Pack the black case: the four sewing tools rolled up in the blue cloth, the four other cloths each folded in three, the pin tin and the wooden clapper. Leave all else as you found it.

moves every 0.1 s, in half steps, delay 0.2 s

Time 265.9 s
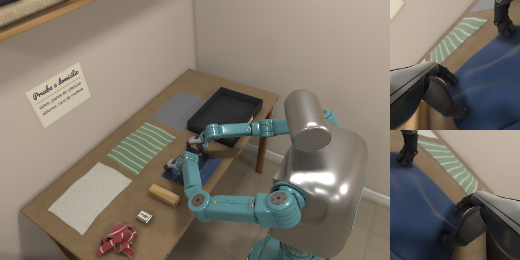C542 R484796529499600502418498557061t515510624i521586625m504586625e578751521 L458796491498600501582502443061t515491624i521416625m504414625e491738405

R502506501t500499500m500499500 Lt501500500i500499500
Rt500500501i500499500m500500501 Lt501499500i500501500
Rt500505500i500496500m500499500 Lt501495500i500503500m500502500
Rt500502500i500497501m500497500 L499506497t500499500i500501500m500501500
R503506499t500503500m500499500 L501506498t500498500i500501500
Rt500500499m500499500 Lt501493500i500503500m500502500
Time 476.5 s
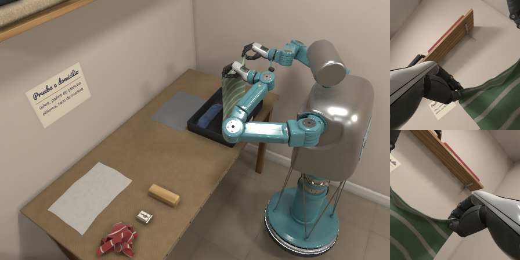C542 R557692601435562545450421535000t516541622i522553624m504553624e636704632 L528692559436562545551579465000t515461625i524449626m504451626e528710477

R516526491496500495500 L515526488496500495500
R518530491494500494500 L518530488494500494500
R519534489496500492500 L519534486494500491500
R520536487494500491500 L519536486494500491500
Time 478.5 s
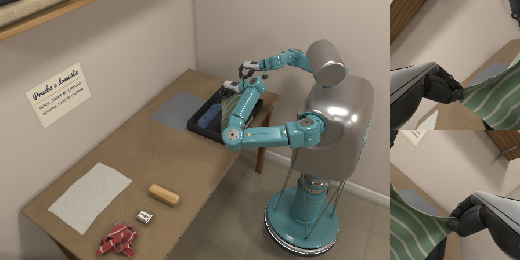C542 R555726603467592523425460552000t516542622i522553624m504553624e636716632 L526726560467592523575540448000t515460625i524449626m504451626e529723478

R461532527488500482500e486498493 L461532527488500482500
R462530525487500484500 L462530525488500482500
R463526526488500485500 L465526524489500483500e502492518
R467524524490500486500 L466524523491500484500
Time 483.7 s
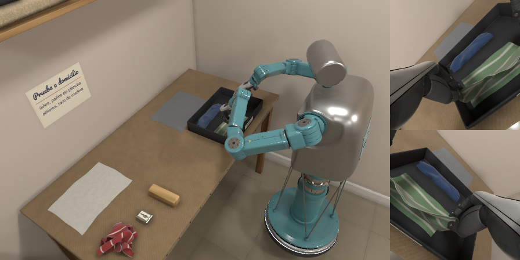C542 R562764598512599492419514557000t516542622i522553624m504553624e636730629 L533764555512599492581486444000t515460625i524449626m504451626e533736477

R523522484 L521522483
R523526484 L521526483
R519526486 L519526486
R514524490 L514524490498500499500
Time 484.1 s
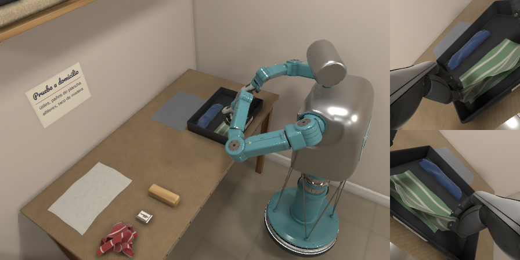C542 R566767596512599492419514557000t516542622i522553624m504553624e637732629 L536767553511599492582486444000t515460625i524449626m504451626e533738475

R503522499497500498500 L501520498497500498500
R490518508496500495500 L491520506496500495500
R480516513494500491500 L481518514494500491500
R473516516492500490500 L473514518493500488500
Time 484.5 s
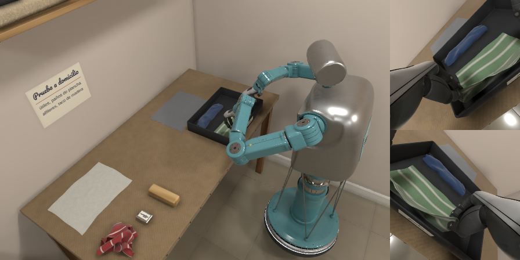C542 R568772595513599491419515557000t516542622i522553624m504553624e639735629 L538772551513599491581485444000t515460625i524449626m504451626e534740473

R471516519491500489500e481490492 L470514521492500487500
R471514522492500487500e478490493 L472516520492500487500
R472516520492500487500 L473518518493500488500
R475520517492500487500 L475518517493500488500
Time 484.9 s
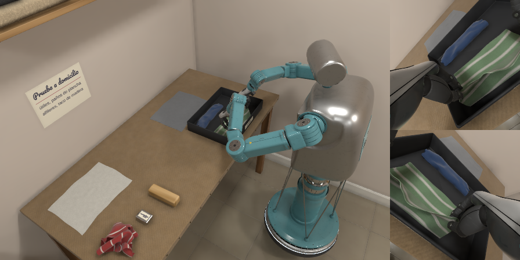C542 R562775598521597485421525555000t516542622i522553624m504553624e636734627 L533775555521597485579474445000t515460625i524449626m504451626e535740477

R476522515492500490500 L475520517493500488500
R477524516492500490500 L477524516492500487500
R476526518492500487500 L475526517491500489500
R475524517490500486500 L475526517492500487500
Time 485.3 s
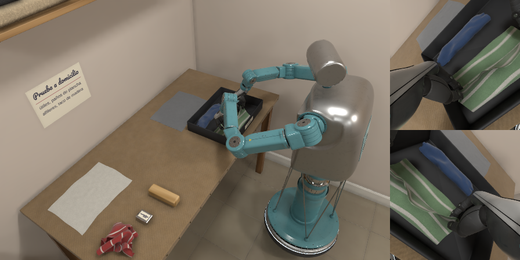C542 R557780601529593479423536553000t516542622i522553624m504553624e631734625 L528779558530593480577464447000t515460625i524449626m504451626e535739482

R475524517492500487500 L475526517492500487500
R477526516492500487500 L477526516492500487500
R478526514493500488500 L478524514491500489500
R478524514492500490500 L478524514492500490500
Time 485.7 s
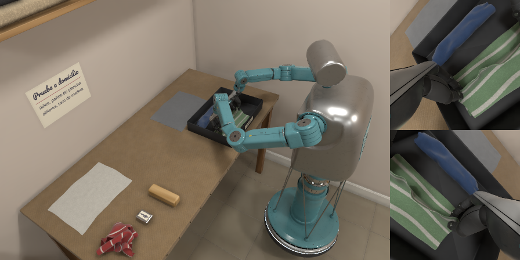C542 R553785605539588473428547550000t516542622i522553624m504553624e625734620 L523785562539588473572453450000t515460625i524449626m504451626e537738490

R480520513494500491500 L481522514494500491500
R482518512494500491500 L483518511496500492500
R486516510496500492500 L487514508494500494500
R491512506 L489512505496500495500
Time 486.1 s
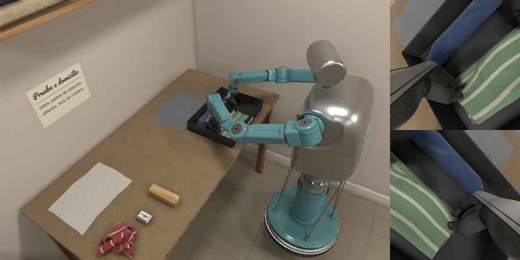C542 R549790608546583468432556547000t516542622i522553624m504553624e617732613 L519790564546583468568444453000t515460625i524449626m504451626e540736499

R495506504498500499500 L494506506
R497502501500500500500
R498500499
hold
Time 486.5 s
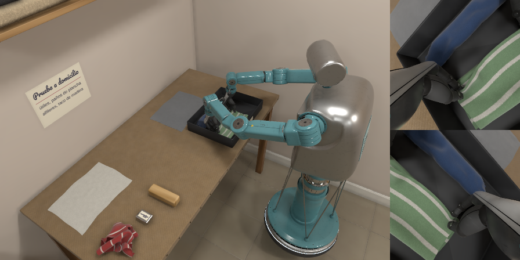C542 R547792609548581466434559546000t516542622i522553624m504553624e612731608 L517791566549581466566441454000t515460625i524449626m504451626e543733505

hold
Rt501507498
R500498500t501505499i499497499m500501500 L500498500t501486495i497509496m500504498
R499496502t500498500i499502500m500504501 L498496499t500496498i497501499m500497499
R499494502t500493502i500505501m500506502 L497496501t500498499i498500499
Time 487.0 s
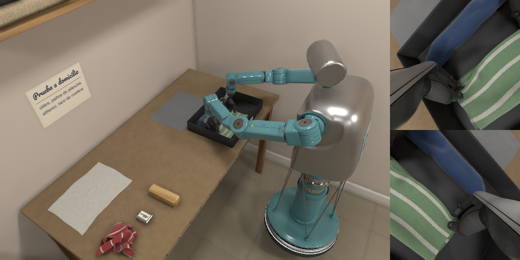C542 R547792609548581467433559546000t516542623i522553624m504553624e612731608 L517791566548581467567441454000t515460625i524449626m504451626e543733505

Rt500488502i500509501m500509501 L499496502t501505500i499494500m500491500
R497496501t500493502i500505501m500505501 L499496502t501502500i499497499m500495500
R494494506502500501500t500494500i500505500m500505500 L495494504t501507500i499492499m500492501
R488494507502500504500t500498500i500502500m500502500 L488494507502500504500t500502500i500497500m500498501
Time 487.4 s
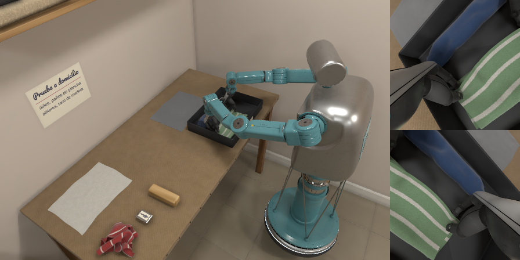C542 R547791609548581466433559546012t515534624i521561625m504560625e612731608 L517791566548581467567441454001t515462625i522445626m504445625e543733506

R483494511504500505500t500497500i500503500m500503500 L484494513504500505500t500507500i500493500m500494500
R481494514504500508500 L481494514504500508500t500503500i500498501m500498500
R482492512506500509500t500498500i500502500m500502500 L482492512508500510500t500506500i500495500m500494500
R486490510508500510500 L486490510508500513500m500496500
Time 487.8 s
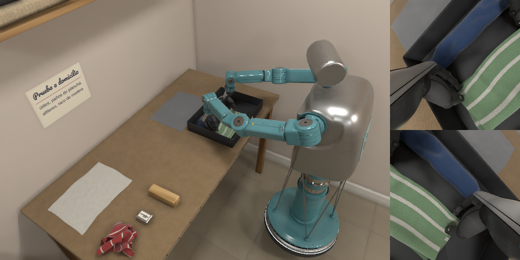C542 R544789611546583468432556547019t515530625i521564625m504564625e611729607 L514789568546583468568444453013t515467625i521439625m504439625e543731507

R489484505510500514500 L489484505510500514500
R495478504512500518500 L495478504511500517500
R501470503513500520500 L497470501512500518500e476504453
R500462500514500522500 L500462500514500522500
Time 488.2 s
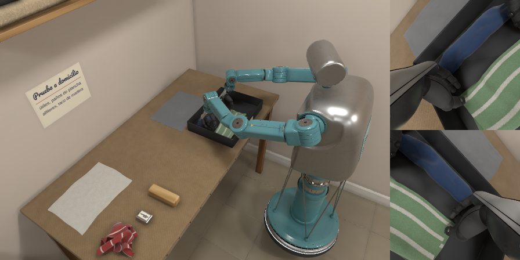C542 R541787613538589474427546551022t515529624i521565625m504565625e612729609 L511787570538589474573454449021t515471625i521435625m504435625e541731505

R501458498514500522500e535492538 L501458498516500523500
R502458497514500522500t500501500e532490535 L504458498514500522500t500499500
R508456496514500522500i500499500m500499500 L508456496514500522500i500501500m500501500
R512454493514500522500t500502500i500497500m500498500 L512454493514500522500t500498500i500502500m500503500
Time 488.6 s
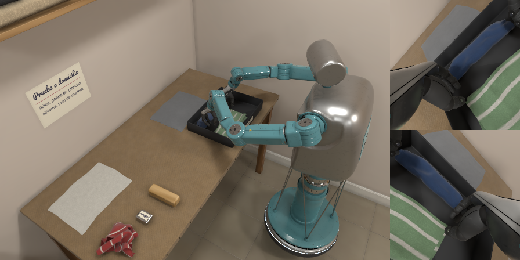C542 R540779613523596484421528555022t515529624i521565625m504565625e620729617 L511779570523596484579472445022t515472625i521435625m504435625e537732495

R517450489514500522500t500504499i500498500m500499500 L518450488516500520500t500496499m500501500
R523450484514500522500t500502500i500498500m500498500 L523450484516500520500t500497500m500502500
R527452482513500520500t500502500m500499500 L527452482513500520500t500497500i500501500
R525454483512500518500t500506499i500496499m500498500 L525454483512500518500t501494499i500504499m500503499
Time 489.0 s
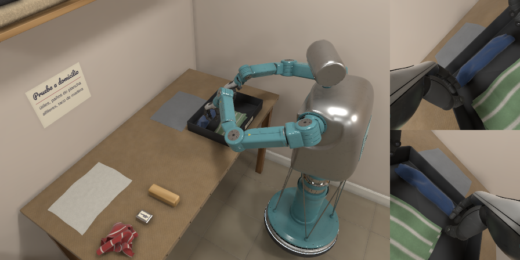C542 R543769612507600495418509557017t515531624i521563625m504564625e627728624 L513769568508600495582491443017t515469624i521437625m504436625e533733486

R522462486510500514500t500500499i500499500m499500500 L522462486510500514500t500501500i500501500m500501500
R517472489508500510500t500504499i500497499m500498499 L515472488507500512500t500497499i500502499m500502499
R509486494506500506500t500499501i500500501m500498500 L509486494503500507500t500502501i500500501m500501501
Rt500501500i500499500m500499500 Lt500498500i500501500m500501500
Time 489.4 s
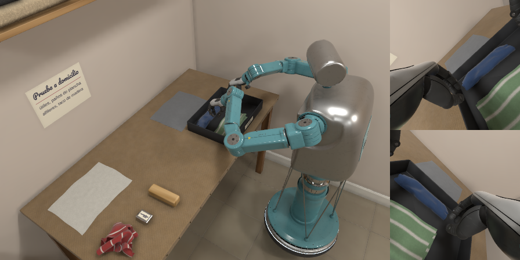C542 R547760609495600504418493557012t515534623i521561625m504562625e633727628 L517760565495600504582507443012t515466624i521439625m504438625e532733479

R500500500t501506499i500496499m500498500 Lt500493498i500504499m500502499
R500500500498500499500t500499500i501500500m500499500 Lt500501500i500501500m500501500
Ri500501501 Li500499501
R499500504i500502501m500501501 L499498497m500499501
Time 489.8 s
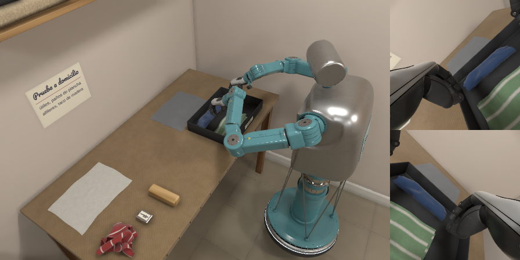C542 R548759608493600505418491557007t516538623i521558625m504560625e634727629 L518759565493600505582509443006t515462623i521442624m504440625e532733478

R504502522502504501500t500503500i499498499m500499500 L494492477501504498500
R507504543502508504500t500501501i500498500m500498500e523494513 L489488452499510497500
R512504561502510504500t500502500i500497500 L485484432498514496500
R513504574502512504500t501507498i500494499m500497499 L484480420496516495500
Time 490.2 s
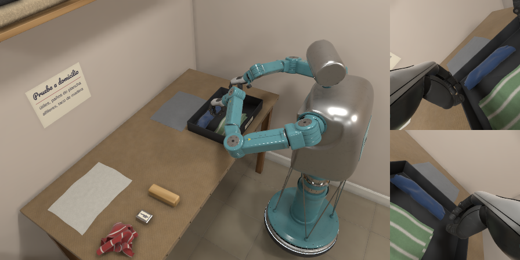C542 R548759611492600506419490559008t515536624i521559625m504560625e635727629 L517758562493600505581508442012t515466624i521440626m504440626e531732476

R515508582504514505500t500501500i500499500m500499500 L481476413496518495500e497474407
R516508585504514505500t500505499i500497499m500498500 L479476409496518495500
R515506582505514503500t499498501i500501501 L479476412496516495500
R515504575505512503500t500501500i500498500m500499500 L482478418495516497500
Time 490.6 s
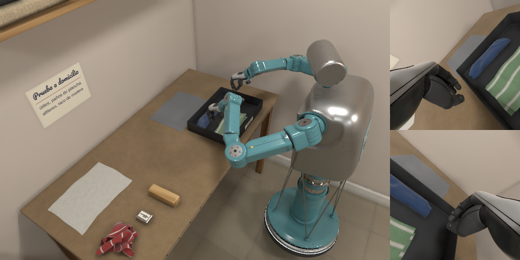C542 R551760627490599509425486565002t516539624i521555625m504557625e642726633 L513753545497600503573505432012t515466624i521440626m504440626e530729459

R512504561503510502500t501507498i500494498m500497499 L485482435495514497500
R508504546502508504500t500503500i500496500m500496500 L488488449497510498500
R504502527t499501501m500496501 L494494472
Rt499501501m500496501
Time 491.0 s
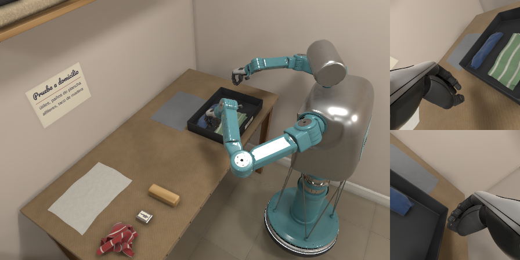C542 R554761642489599512431483571000t516542623i521552625m504555625e648726635 L510749529499600501565501424012t515466624i521440626m504440626e532724442

Rt500505498i499495498m500499499
Rt502514495i499490496m500496497 L499500502
Rm500497498 B500501500
Rt501503499i500496499m500500501 B502505500
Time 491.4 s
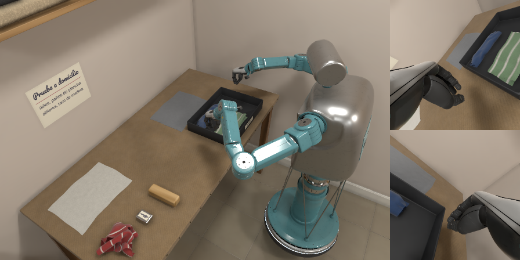C542 R555761644488598513432482572000t515542624i521551625m504551625e649727635 L509749526499600500565501424012t515466624i521440626m504440626e534723438

B505512500
Rm501500500 B509520500
Ri500497499 L497502498499500497500 B513528500
B516536500
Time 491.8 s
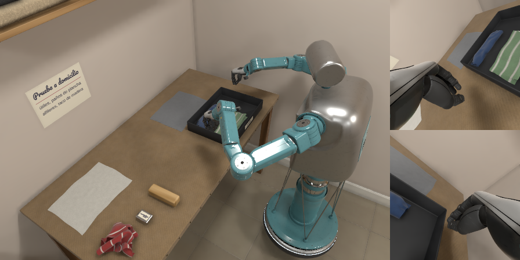C542 R552761642488598512432482572000t514542624i521551626m504551625e647727634 L507749525499600500565501424012t515466624i521440626m504440626e531723437

B519543500
B521548500
B523553500
B525557499
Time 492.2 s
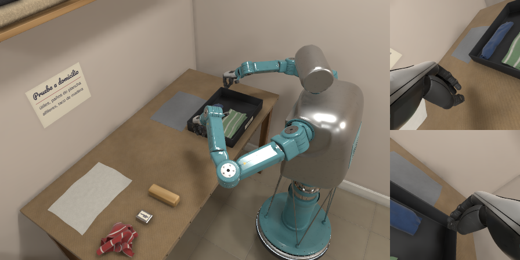C542 R536761633488598513432482572000t515542624i522551626m505551625e633727625 L491749515500600500565500424012t515466624i521440626m504440626e517723429

B527560499
B528562500
B528563500
Rt500503499 B528563500
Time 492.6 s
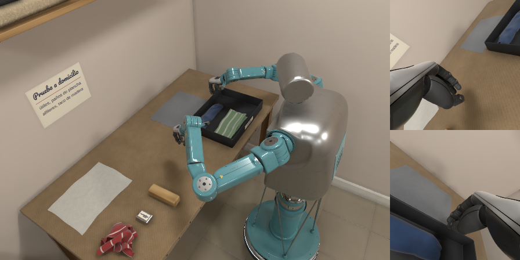C542 R513761618488598513433482572000t515542624i522551626m505551625e610727611 L467749501500600500565500424012t515466624i521440626m504440626e494723415

B527562500
B526559500
B524555499
B522550499
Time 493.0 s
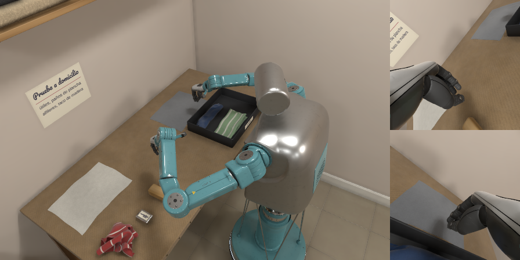C542 R487761603488598513432482572000t514542624i522551626m505551625e584727595 L441749485500600500565500424012t515466624i521440626m504440626e468723399

B520545500
B517539500
B514531500
B511524500
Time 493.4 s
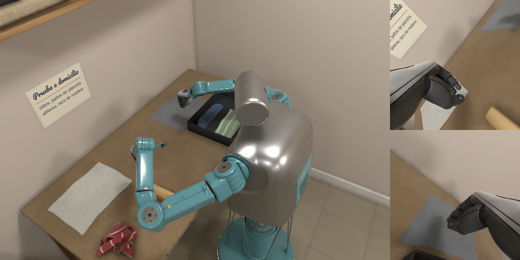C542 R467761590488598513433482572000t514542624i522551626m505551625e564727583 L421749473501600500564500424012t515466624i521440626m504440626e447723387

B507516500
B503507500
hold
hold
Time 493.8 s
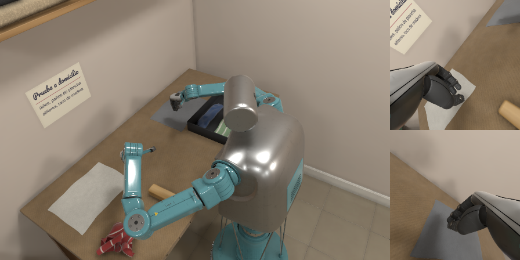C542 R458761585488598513433482572000t514542624i522551626m505551625e553727576 L412749468501600500564500424012t515466624i521440626m504440626e437723380

hold
hold
hold
hold
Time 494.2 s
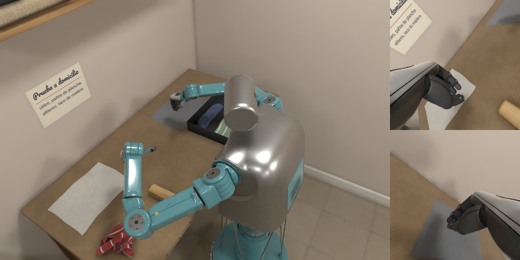C542 R458761585488598513433482572000t514542624i522551626m505551625e553727576 L413749468500600500564500424012t515466624i521440626m504440626e437723380

R489520512
R479542524
R472560534
R469566539
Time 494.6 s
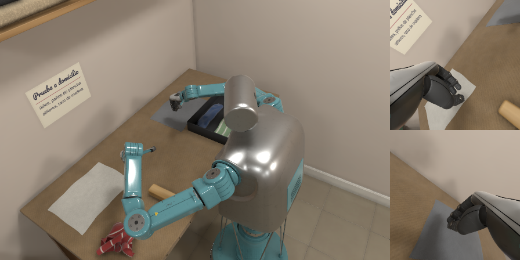C542 R457764587488598513433483572000t514542624i522551626m505551625e552727576 L413749468500600500564500424012t515466624i521440626m504440626e437723380

R468572541
R469572539
R473566533
R479556524
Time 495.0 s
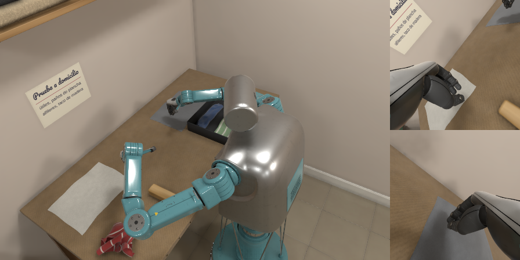C542 R451778595488599512433483572000t514542624i522551626m505551625e547732573 L413749468500600500564500424012t515466624i521440626m504440626e437723380

R486546517500500500500
R491538511
R494530508498500499500e488502492
R497524505
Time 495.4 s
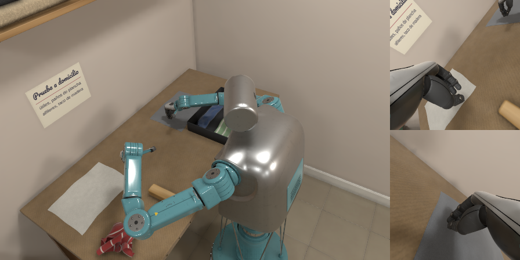C542 R447789600489599512433483572000t514542624i522551626m505551625e542737568 L413749468500600500564500424012t515466624i521440626m504440626e437723380

R498518503
R500516500
R500512500
R500508500
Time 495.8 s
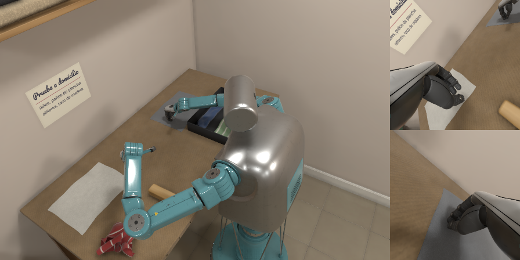C542 R446794601489599511432484572000t514542624i522551626m505551625e539737567 L413749468500600500564500424012t515466624i521440626m504440626e437723380

R500506500
Rt502510496i499493497m500497498
Rt503517493i498488495m500495497
Rt503519492i498487494m500495497
Rt503518493m500495498
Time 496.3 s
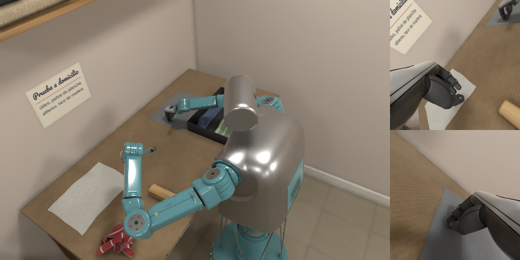C542 R446796601489599511432484572000t514543623i522550625m505550624e539738566 L413749468500600500564500424012t515466624i521440626m504440626e437723380

R499502497
R488502482
R474502463498502499500
R464502452497504498500
R464502452498504496500
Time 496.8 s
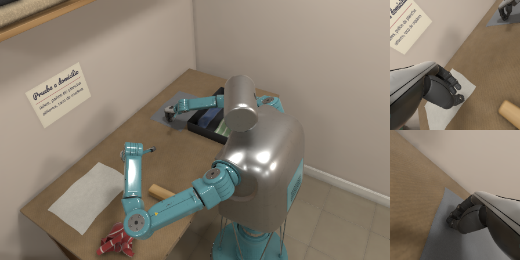C542 R445796600489599511432484572000t514545623i523549625m504550625e538738565 L413749468500600500564500424012t515466624i521440626m504440626e437723380

R466502451
R467502452498502499500
R466502451497502498500
R466502451
